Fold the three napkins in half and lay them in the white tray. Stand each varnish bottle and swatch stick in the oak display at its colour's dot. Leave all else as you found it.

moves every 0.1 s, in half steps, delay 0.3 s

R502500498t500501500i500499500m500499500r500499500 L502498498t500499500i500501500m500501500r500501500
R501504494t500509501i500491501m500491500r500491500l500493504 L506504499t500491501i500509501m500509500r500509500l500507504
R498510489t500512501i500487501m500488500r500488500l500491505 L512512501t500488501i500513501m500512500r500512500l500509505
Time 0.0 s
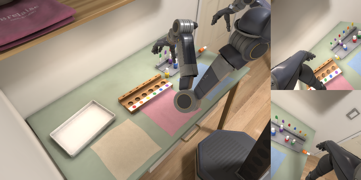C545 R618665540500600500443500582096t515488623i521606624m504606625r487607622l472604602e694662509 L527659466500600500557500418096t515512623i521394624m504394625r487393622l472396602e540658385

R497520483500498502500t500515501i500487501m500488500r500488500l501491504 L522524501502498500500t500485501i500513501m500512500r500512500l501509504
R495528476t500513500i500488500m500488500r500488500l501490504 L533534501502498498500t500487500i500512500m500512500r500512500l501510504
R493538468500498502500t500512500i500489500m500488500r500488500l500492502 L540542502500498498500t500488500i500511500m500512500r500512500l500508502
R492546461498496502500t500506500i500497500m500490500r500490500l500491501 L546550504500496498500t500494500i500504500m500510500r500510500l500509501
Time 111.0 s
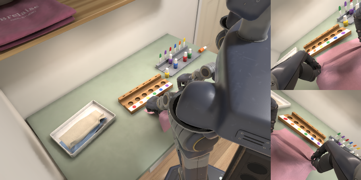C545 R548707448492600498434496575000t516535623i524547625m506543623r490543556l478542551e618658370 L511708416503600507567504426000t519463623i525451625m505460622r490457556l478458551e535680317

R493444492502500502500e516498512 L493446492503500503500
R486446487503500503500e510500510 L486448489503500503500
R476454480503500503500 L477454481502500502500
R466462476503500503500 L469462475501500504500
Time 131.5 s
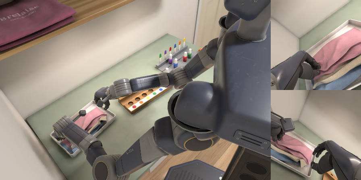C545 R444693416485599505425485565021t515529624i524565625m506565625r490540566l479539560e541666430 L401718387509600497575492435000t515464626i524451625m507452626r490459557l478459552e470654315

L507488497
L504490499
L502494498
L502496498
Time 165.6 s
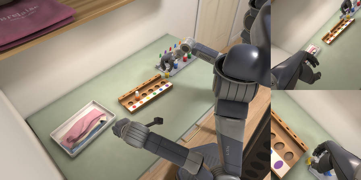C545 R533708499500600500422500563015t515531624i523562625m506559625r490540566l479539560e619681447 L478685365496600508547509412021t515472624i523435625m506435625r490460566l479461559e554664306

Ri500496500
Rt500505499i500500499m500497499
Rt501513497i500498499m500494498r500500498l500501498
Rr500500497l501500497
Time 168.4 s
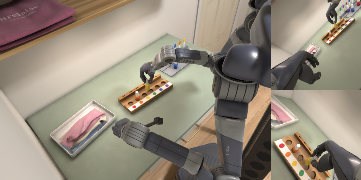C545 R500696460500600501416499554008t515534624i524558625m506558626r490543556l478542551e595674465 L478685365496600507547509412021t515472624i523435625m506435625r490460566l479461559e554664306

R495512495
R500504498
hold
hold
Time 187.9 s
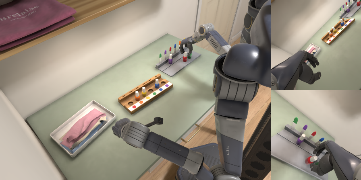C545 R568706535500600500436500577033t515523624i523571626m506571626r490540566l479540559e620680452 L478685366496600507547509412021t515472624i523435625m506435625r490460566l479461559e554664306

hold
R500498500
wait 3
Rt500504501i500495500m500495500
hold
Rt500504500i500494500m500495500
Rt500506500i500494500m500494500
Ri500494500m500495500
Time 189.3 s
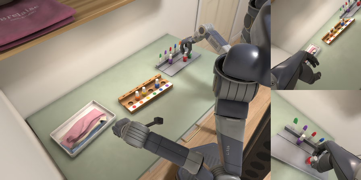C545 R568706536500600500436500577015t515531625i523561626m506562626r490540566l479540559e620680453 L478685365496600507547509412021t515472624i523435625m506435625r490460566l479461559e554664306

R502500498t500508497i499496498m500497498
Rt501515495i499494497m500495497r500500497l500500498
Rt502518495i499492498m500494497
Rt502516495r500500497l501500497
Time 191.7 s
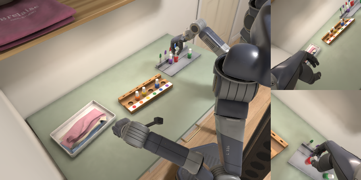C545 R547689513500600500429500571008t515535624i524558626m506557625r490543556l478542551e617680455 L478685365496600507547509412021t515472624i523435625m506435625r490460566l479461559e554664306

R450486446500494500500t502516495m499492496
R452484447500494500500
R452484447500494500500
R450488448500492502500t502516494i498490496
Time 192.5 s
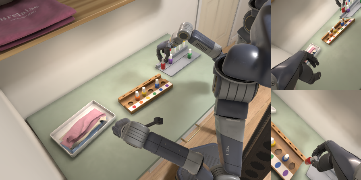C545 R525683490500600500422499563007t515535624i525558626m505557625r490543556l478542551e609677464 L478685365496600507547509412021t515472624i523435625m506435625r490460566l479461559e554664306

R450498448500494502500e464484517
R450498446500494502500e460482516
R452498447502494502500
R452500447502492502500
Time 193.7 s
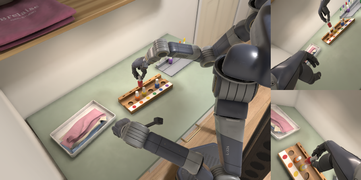C545 R490683454498600501414498551007t515535624i525558625m505556625r490543556l478542551e581666467 L478685365496600507547509412021t515472624i523435625m506435625r490460566l479461559e554664306

R462520459
R479546475
R492560488500498500500
R498558498
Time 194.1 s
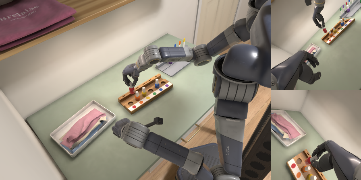C545 R479684442498600502412497547007t515535624i524558625m505556625r490543556l478542551e571660464 L478685365496600507547509412021t515472624i523435625m506435625r490460566l479461559e554664306

R500546500500500502500
R500532498
R502520498
hold
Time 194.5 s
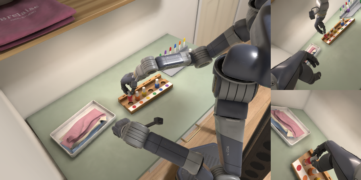C545 R476696440498600502411497546007t515535624i524558626m505556625r490543556l478542551e571661461 L478685365496600508547509412021t515472624i523435625m506435625r490460566l479461559e554664306

Rm501494498
hold
hold
hold
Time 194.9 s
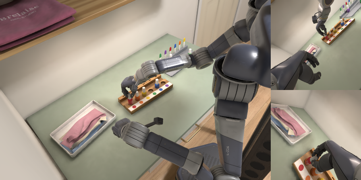C545 R476700440497600502411497546007t515535624i524558626m505556625r490543556l478542551e572662460 L478685365496600508547509412021t515472624i523435625m506435625r490460566l479461559e554664306

hold
R504500501502500502500
R504504501
R504506501502500500500
R504508501502500500500
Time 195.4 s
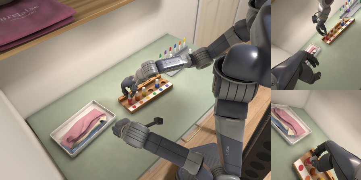C545 R476700440497600502411496546008t516535624i524558626m507557625r490543556l478542551e572663460 L478685365496600508547509412021t515472624i523435625m506435625r490460566l479461559e554664306

R502508500
R502508500
R502508500
R504508501
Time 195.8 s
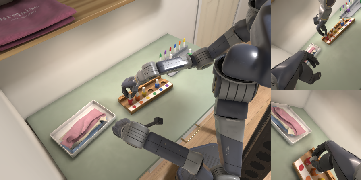C545 R476702440496600504411495546008t516535624i524558626m507557625r490543556l478542551e573663460 L478685365496600508547509412021t515472624i523435625m506435625r490460566l479461559e554664306

R504506501
Rt502513496m499494497
R502502500t501511497i497491496m500495497
Ri497491497
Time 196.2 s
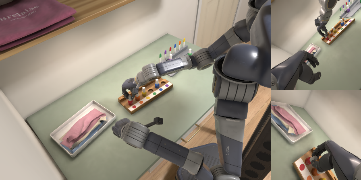C545 R476704440496600504411495546008t516535624i524558626m507557626r490543556l478542551e573664460 L478685365496600508547509412021t515472624i523435625m506435625r490460566l479461559e554664306

Ri498491497m500496498
hold
hold
hold
hold
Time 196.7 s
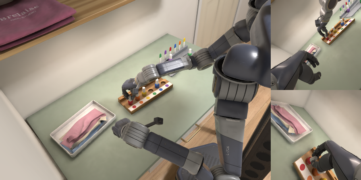C545 R476705440496600504411495546008t515534624i524558626m506557625r490543556l478542551e573664459 L478685365496600508547509412021t515472624i523435625m506435625r490460566l479461559e554664306

R503498503
hold
R504500501
hold
hold
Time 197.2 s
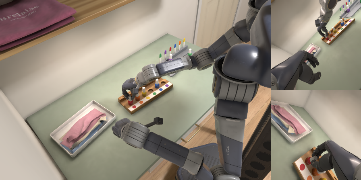C545 R476705440496600504411495546008t515534624i524557626m506557625r490543556l478542551e574664460 L478685365496600508547509412021t515472624i523435625m506435625r490460566l479461559e554664306

Rt501506498i499496498m500498499
Rt500501500i500499500m500499500
Rt500498500i500501500m500502500
Rt500497500i500503500m500503500
Rt500496500i500504500m500504500
Rt500493500i500509500m500509500r500499502l500499501
Rt500492500i499510500m500511500r500496503l501497503
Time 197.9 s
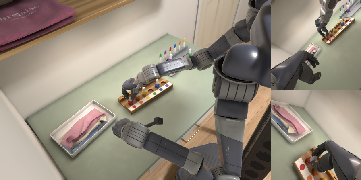C545 R477705440496600504411495546011t515532625i525559626m506558625r490543556l478542551e574664460 L478685365496600508547509412021t515472624i523435625m506435625r490460566l479461559e554664306

Rr500499505l501498505
Rr500499504l500499503
Rr500501505l500500502
Rl500500502
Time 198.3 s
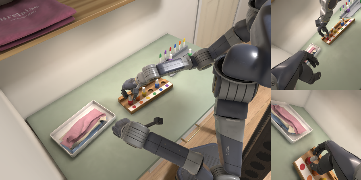C545 R477705440496600504411495546027t515526624i524568626m506567625r490541558l478540552e574664460 L478685365496600508547509412021t515472624i523435625m506435625r490460566l479461559e554664306

Rr500500503
R502496500l501500502
R502492500r500500502l501500502
R502488500r500499501
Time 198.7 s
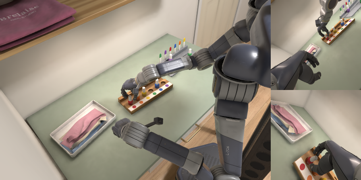C545 R477705440496600504411495546033t515523624i523571626m506571625r490541563l478539556e574664460 L478685365496600508547509412021t515472624i523435625m506435625r490460566l479461559e554664306

R504482501l500500501
R504478501l500500501
R502474500
R502476500
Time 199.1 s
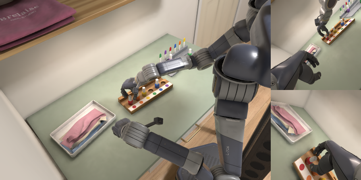C545 R477703440496600504411495546033t515523624i523571626m506571625r490540566l479539559e573664460 L478685365496600508547509412021t515472624i523435625m506435625r490460566l479461559e554664306

R502478500
R502482500
R502486500
R502490500
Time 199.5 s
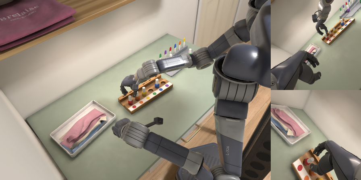C545 R477699440496600504411495546033t515523624i523571626m506571625r490540566l479539560e573663460 L478685365496600508547509412021t515472624i523435625m506435625r490460566l479461559e554664306

hold
hold
hold
R512498509e506502509
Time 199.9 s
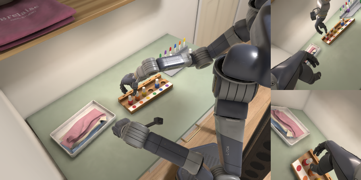C545 R476696440496600504411495546033t515523624i523571626m506571625r490540566l479539560e572662460 L478685365496600508547509412021t515472624i523435625m506435625r490460566l479461559e554664306

R521498517500502500500e515506515
R531500529500504500500
R539498539500506500500
R549496547498506500500
R558496555498506500500
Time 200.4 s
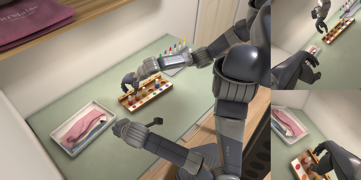C545 R478696442496600504412495546033t515523624i523571626m506571625r490540566l479539560e574663462 L478685365496600508547509412021t515472624i523435625m506435625r490460566l479461559e554664306

R559498560500506500500
R559498560500508498500
R559498558500508498500
R557496557500506500500
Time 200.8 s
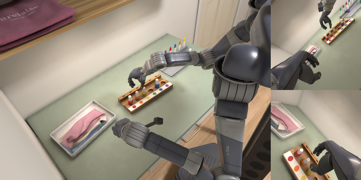C545 R488695452496600503414495550033t515523624i523571626m506571625r490540566l479539560e584669465 L478685365496600508547509412021t515472624i523435625m506435625r490460566l479461559e554664306

R557496557498506500500
R559498558498508498500e548516496
R559498558500508498500
R559498558500506500500
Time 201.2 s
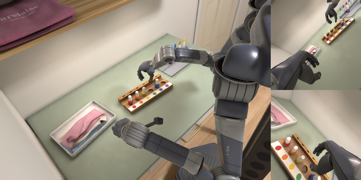C545 R501695465497600503416496555033t515523624i523571626m506571625r490540566l479539560e596674465 L478685365496600508547509412021t515472624i523435625m506435625r490460566l479461559e554664306

R559496560500506500500
R557496557500508498500
R557498557498508498500
R559498558498508500500
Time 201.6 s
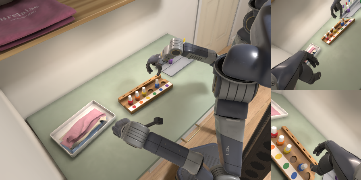C545 R513694478497600502420496559033t515523624i523571626m506571625r490540566l479539560e607678462 L478685365496600508547509412021t515472624i523435625m506435625r490460566l479461559e554664306

R559500560500508500500
R557500557500506500500
R557500557500506498500
R559502558500508498500
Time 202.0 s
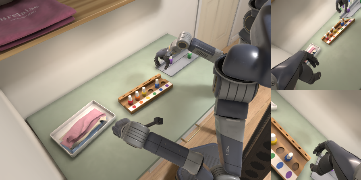C545 R526694491498600501423498564033t515523624i523571626m506571625r490540566l479539560e614680456 L478685365496600508547509412021t515472624i523435625m506435625r490460566l479461559e554664306

R559502558500508500500
R559502558500506500500
R559502558498506500500
R557502557498508500500
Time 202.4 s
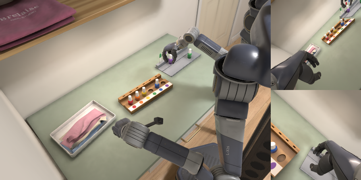C545 R539694504499600502427498568033t515523624i523571626m506571625r490540566l479539560e618681452 L478685365496600508547509412021t515472624i523435625m506435625r490460566l479461559e554664306

R557500559500508498500
R559502558500508498500
R559502558500508500500
R557502557500506500500e508496522
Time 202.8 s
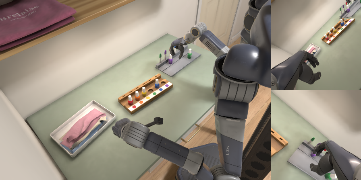C545 R551695517499600500430499572033t515523624i523571626m506571625r490540566l479539560e619681451 L478685365496600508547509412021t515472624i523435625m506435625r490460566l479461559e554664306

R557500557500506500500
R559502558500508500500
R558508555500508500500
R553518550498506500500
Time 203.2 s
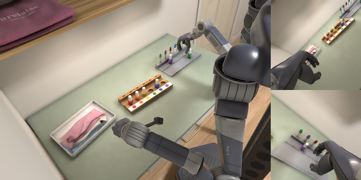C545 R564695530499600500434499575033t515523624i523571626m506571625r490540566l479539560e620680454 L478685365496600508547509412021t515472624i523435625m506435625r490460566l479461559e554664306

R532534531500504500500
R514546513
R504542501
R502530498
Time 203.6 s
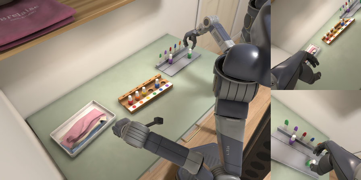C545 R576698542499600499438500579033t515523624i523571626m506571625r490540566l479539560e621679459 L478685365496600507547509412021t515472624i523435625m506435625r490460566l479461559e554664306

R502514498
hold
hold
hold
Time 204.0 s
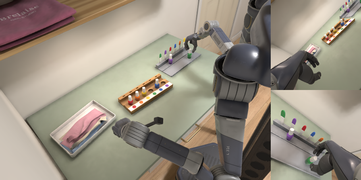C545 R577706544500600500439500579033t515523624i523571626m506571625r490540566l479539560e621680456 L478685365496600507547509412021t515472624i523435625m506435625r490460566l479461559e554664306

hold
hold
R498498498
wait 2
R502500500
hold
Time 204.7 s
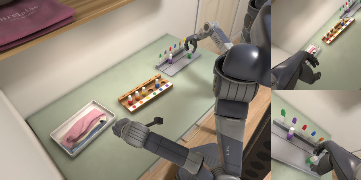C545 R577707544499600500439500579033t515523624i523571626m506571625r490540566l479539560e621680456 L478685366496600507547509412021t515472624i523435625m506435625r490460566l479461559e554664306

Rt500505500i500494500m500495500
hold
R504498501t500505500i500494500m500495500
Rt500504500i500494500m500495500
R502500498t500504500i500494500m500495500
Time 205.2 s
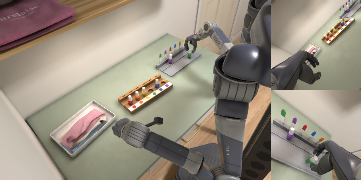C545 R577707544500600500439500579028t515525624i523568626m506568625r490540566l479539560e621680456 L478685366496600507547509412021t515472624i523435625m506435625r490460566l479461559e554664306

Rt500504500i500494500m500495500
Rt500505500i500493500m500495500
Rt500505500i500493500m500495500
Rt500500499i500499499m500495500
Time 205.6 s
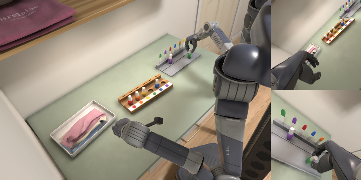C545 R577707544500600500439500579016t515531624i524560626m506562625r490540566l479539560e621680456 L478685366496600507547509412021t515472624i523435625m506435625r490460566l479461559e554664306

Rt500503499i499496498m500499499
R502500500t501510497i499493497m500498498l500500499
Rt502517495i498491497m500496497r500500497l501500497
Rt502515496i498492498
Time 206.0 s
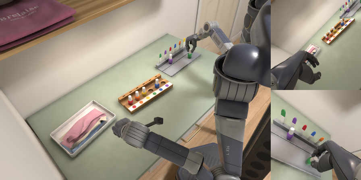C545 R577707544500600500439500579011t515531625i524557626m506557626r490540566l479539560e621680456 L478685365496600507547509412021t515472624i523435625m506435625r490460566l479461559e554664306

Rm500495498r500500497l501501497
Rt502514496i498491497r500500497l501500497
Rm499494498r500500497l500500498
Rt502515496r500500497l500500498
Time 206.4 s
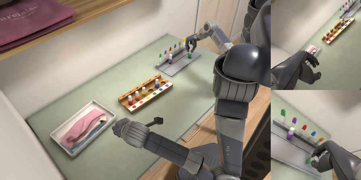C545 R577707544500600500439500579009t515533624i524556626m506558625r490540563l479539557e621680456 L478685366496600507547509412021t515472624i523435625m506435625r490460566l479461559e554664306

R502494498t502515495r500501497l500500498
R500484498t502516495i498491497m500494497l500501498
R501470496r500501498
R499456494i498490497m500493497l500501499
